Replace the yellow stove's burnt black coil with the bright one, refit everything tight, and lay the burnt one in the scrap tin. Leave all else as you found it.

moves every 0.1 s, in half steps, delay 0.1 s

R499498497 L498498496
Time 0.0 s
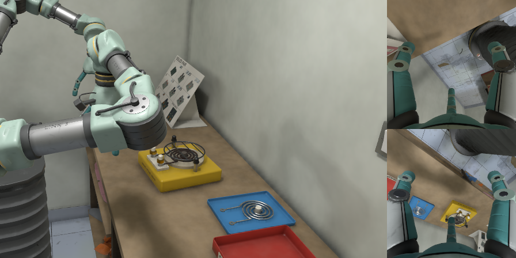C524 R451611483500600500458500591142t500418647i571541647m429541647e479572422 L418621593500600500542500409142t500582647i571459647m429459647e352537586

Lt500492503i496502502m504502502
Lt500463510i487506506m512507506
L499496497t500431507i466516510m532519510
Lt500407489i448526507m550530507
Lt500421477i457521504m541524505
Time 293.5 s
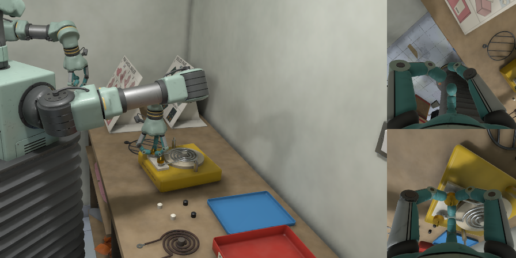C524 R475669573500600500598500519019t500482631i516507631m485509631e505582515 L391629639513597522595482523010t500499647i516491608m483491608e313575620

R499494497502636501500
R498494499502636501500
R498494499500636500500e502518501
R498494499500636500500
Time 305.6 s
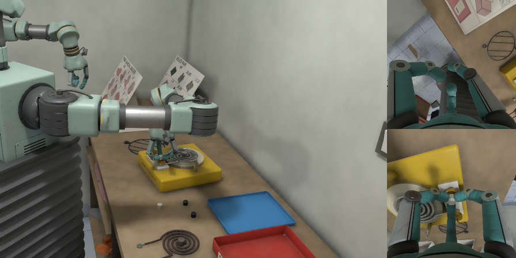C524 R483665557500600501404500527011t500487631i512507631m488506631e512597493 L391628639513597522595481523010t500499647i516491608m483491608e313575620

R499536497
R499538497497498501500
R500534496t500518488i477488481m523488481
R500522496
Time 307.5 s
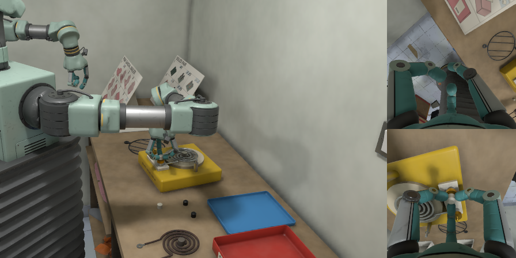C524 R483664557500600500404500526018t500483632i515508632m485509632e512596493 L391628639513597522595482523010t500499647i516491608m483491608e313575620

R499466495t500496500
R500452488
R503462457m499500501
R506488424e507492434
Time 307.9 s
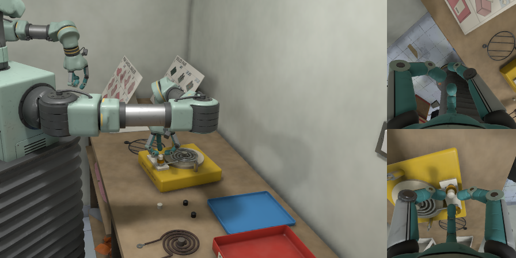C524 R483657555500600500404500526026t500479632i518510632m481511632e513593491 L391629639513597522595482523010t500499647i516491608m483491608e313575620

R508518395e508506406
R508536386e503514394
R509548381
R508552383
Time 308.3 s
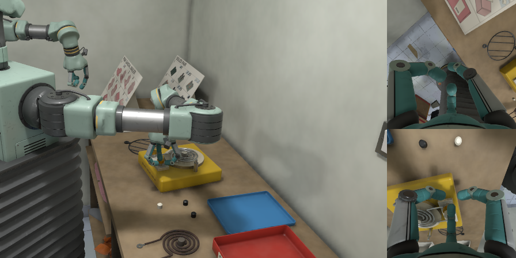C524 R485663535500600500404500526026t500479632i518510632m482510633e513595471 L391629639513597522595482523010t500499647i516491608m483491608e313575620

R508562390
R507570404
R504572432
R501564463
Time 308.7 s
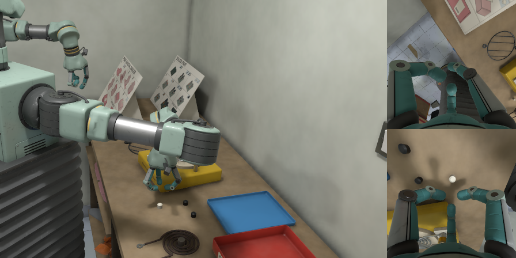C524 R487675517500600500404500526026t500479632i518510632m482510633e510599453 L391628639513597522595482523010t500499647i516491608m483491608e313575620

R498542487
hold
hold
hold
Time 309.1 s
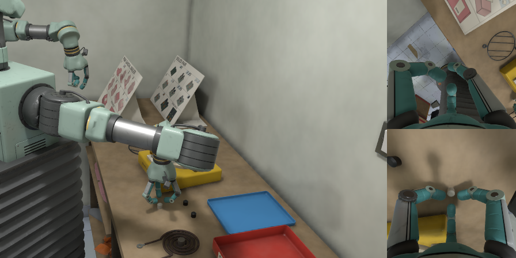C524 R487681515500600500404500526026t500479632i518510632m482510633e510601453 L391629639513597522595482523010t500499647i516491608m483491608e313575620

hold
R497514501
R498530503
R497536501
R497530501
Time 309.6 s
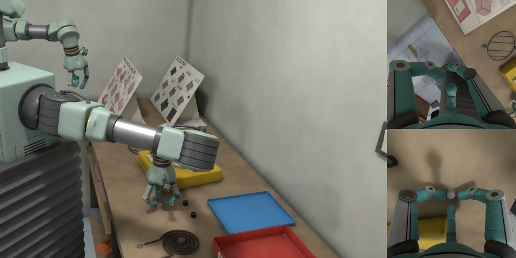C524 R487685516500600500403500526026t500479632i518510632m482510633e510602454 L391629639513597522595482523010t500499647i516491608m483491608e313575620

R498516499
R498506499
hold
hold
Rt500504501i497498501m504498500
